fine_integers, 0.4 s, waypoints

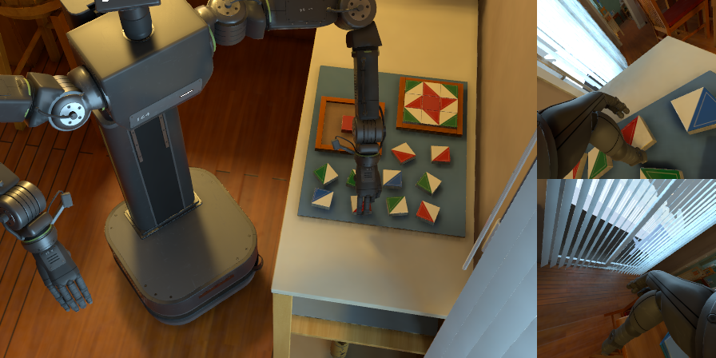R 423 -380 386, 0 0 -100, 100 0 0, 81, tips 13 -10 103, 18 89 104, 3 90 105, -11 90 102, -24 88 86. L 468 337 47, 0 -1 -100, -85 52 -1, 63, tips 13 -2 105, 20 -77 106, 5 -77 105, -9 -34 55, -18 -33 50. Base. Camera 1101 -382 1677, -43 29 -85, 58 82 -1
42254,-38017,38623,-22201,-22199,10,8060,1253,-1035,10329,1775,8899,10427,330,8962,10528,-1055,8990,10218,-2367,8784,8576,46818,33704,4734,15301,-27383,138,6268,1289,-179,10479,1956,-7692,10560,536,-7721,10528,-856,-3364,5528,-1799,-3302,4983,0,0,0

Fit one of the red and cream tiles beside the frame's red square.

42206,-38025,38627,-22208,-22203,-6,8060,1252,-1034,10329,1776,8898,10428,330,8961,10528,-1056,8989,10218,-2367,8783,8577,46873,33862,2190,15393,-27418,107,6229,1276,-96,10440,1953,-7710,10558,534,-7679,10528,-865,-3305,5533,-1799,-3304,4975,-34,-43,6
